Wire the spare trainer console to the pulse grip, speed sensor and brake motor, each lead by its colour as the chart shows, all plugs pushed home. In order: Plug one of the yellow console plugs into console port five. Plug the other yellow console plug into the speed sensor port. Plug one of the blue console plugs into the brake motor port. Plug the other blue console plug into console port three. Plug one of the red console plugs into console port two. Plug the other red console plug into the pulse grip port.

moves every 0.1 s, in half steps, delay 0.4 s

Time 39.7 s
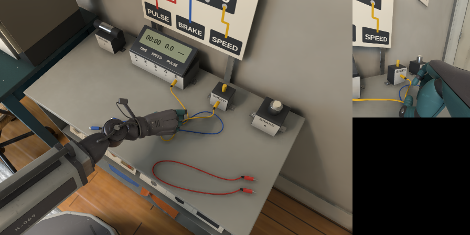C559 R496684364537573558591461491010t518527604i518568605m506536587r491531578l482532570e437658316

R500450500e500442498
R502452500e500444498
R502456498e500448498
R502462498e500452498
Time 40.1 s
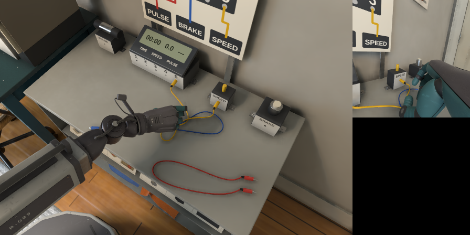C559 R496676364537573558591461491010t518527604i518568605m506536587r491531578l482532570e437649316

R502472500e502460500
R502486500
hold
hold
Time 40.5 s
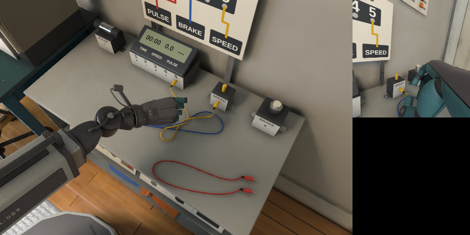C559 R496666363537573558591461491010t518527604i518568605m506536587r491531578l482532570e437639315

R502502500
hold
hold
R494506503498498500500
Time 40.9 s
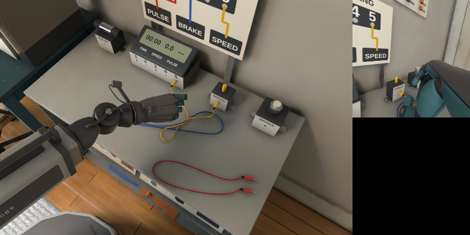C559 R496664364537573558591461491010t518527604i518568605m506536587r491531578l482532570e437637315

R481512506498496502500
R471518516498488500500
R465524529498480496500
R465526535497470492500
R465528535497462490500
R461530531497456490500
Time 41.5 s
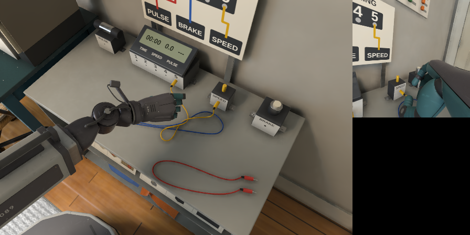C559 R493665365535573558592461494010t518527604i518568605m506536587r491531578l482532570e434638316

R460530525495454490500
R456530516495454492500
R453532510492452495500
R448534502488450499500
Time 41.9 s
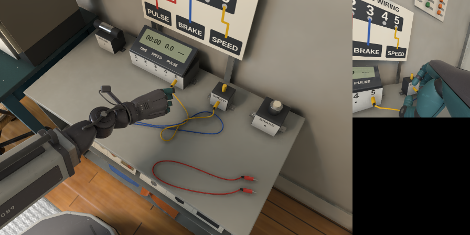C559 R484670373526573563588455517010t518527604i518568605m506536587r491531578l482532570e434643314

R444536495486450501500
R443532489484452503500
R439530485482452504500
R433528480478452504500
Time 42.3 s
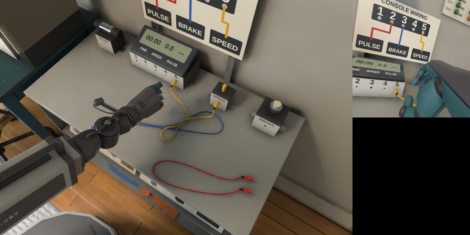C559 R473676377507576565573452548010t518527604i518568605m506536587r491531578l482532570e437647310

R432528478475454506500
R428530474475456508500
R426532470473456508500
R425534466469458507500
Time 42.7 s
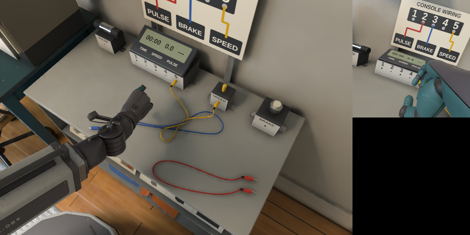C559 R458682374485584553551461577010t518527604i518568605m506536587r491531578l482532570e439646308

R427534464469462509500
R440534473473468510500
R461534487479476508500
R478530496486484505500
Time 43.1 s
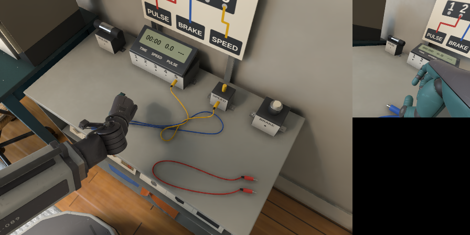C559 R441689367468591528524479595010t518527604i518568605m506536587r491531578l482532570e438645310

R492524499492492503500
R498514500
R500506500
hold
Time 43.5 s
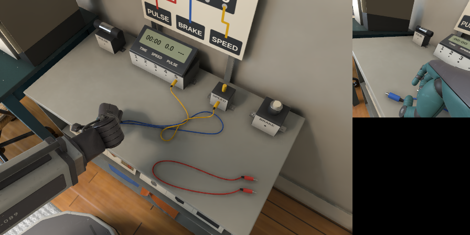C559 R429696362460591504504498600010t518527604i518568605m506536587r491531578l482532570e436647314

hold
R486514499500504502500
R472524500500506502500
R476526500
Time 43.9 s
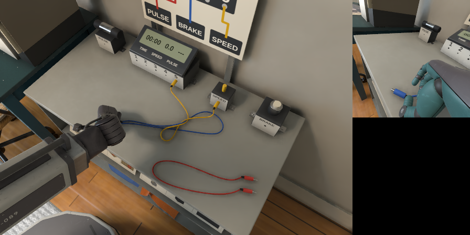C559 R428699362459591501502500600010t518527604i518568605m506536587r491531578l482532570e437648315

R488526499500502500500
R496522500
R500516500
hold
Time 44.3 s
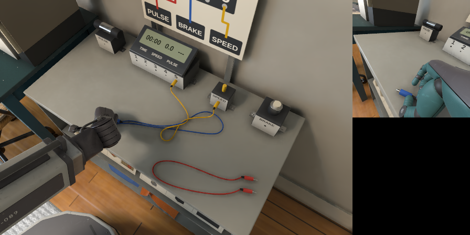C559 R424702362458591502505500600010t518527604i518568605m506536587r491531578l482532570e433651315

hold
Rt500502500i500498500
Rt500505500i500495499
hold
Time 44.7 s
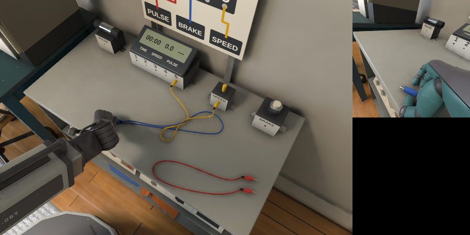C559 R423705362458591502505500600010t518527604i518568605m506536587r491531578l482532570e432654315

Ri501495499
Ri501495499
Rt500501500
Rt499502500i500496499
Rt499503500i500496499
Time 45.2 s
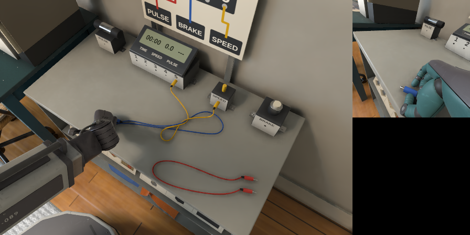C559 R423705362458591502505500600003t518532604i518563605m506536587r491531578l482532570e432654315

Rt500504500i501496499
R502504500t500500499i500500501
R500506500t501502498i501498499m500500499r500500498l501500499
R500508500t501505497i501495497m500498496r500499496l501500497
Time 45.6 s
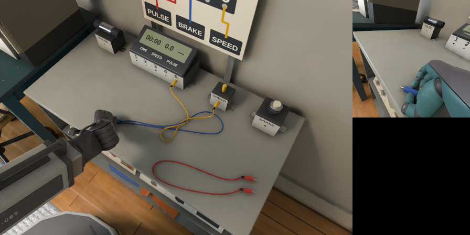C559 R423705362458591502505500600000t517534604i519558603m506536587r491531578l482532570e432654315

R502508498t501507497i501494496l502499496
R502508500m500498496r500499496l502499496
Rt500505497m501498496r500499496l502500496
R502508500t500507497i501493497m501498496r500499496l501499496
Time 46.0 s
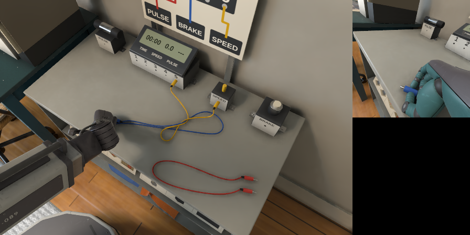C559 R423706362458591502505500600000t518535603i520557603m506536586r491531577l482532569e432654315

Rm500499496r500499496l501499496
Rm500499496r500499496l501499496
Rm500499496r500499496
Rm500499496r500499496
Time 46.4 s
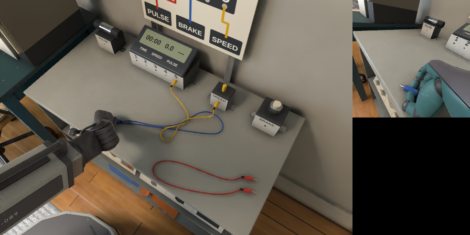C559 R423706361458591502505500600000t519536603i520557603m507533580r491530573l483531563e432654315

Rm500499496r500500496l500501499
R502502500t500508496i501491496m500500497r500500496
R502498500t500510494i502489494m500500498l500501499
R504492500502502498500t500511493m500501498r500500497
R514482497504504498500t501511493m500501498r500500497
